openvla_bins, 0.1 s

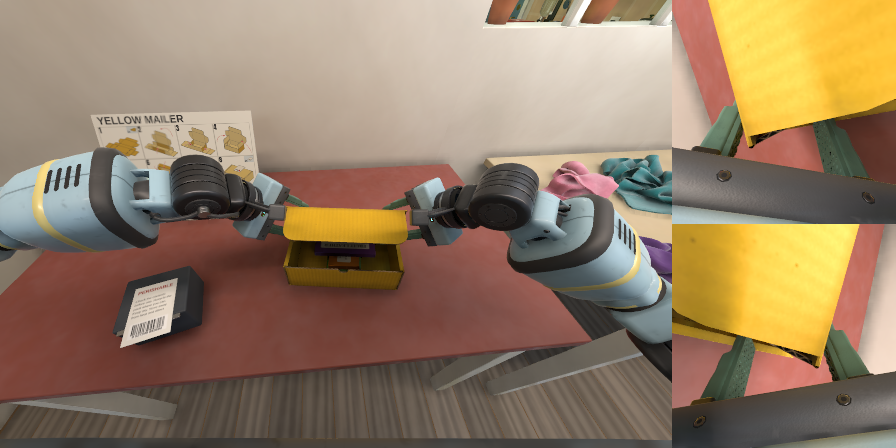R 130 -6 489, -48 15 87, -43 -90 -8, 56. L -90 -13 498, 50 18 85, -48 87 9, 56. Base. Head 0 46. Camera 493, 0 -69 -72

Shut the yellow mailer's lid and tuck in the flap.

130 133 130 136 128 128 129 126 134 130 137 128 128 130 128 128 128 128 128
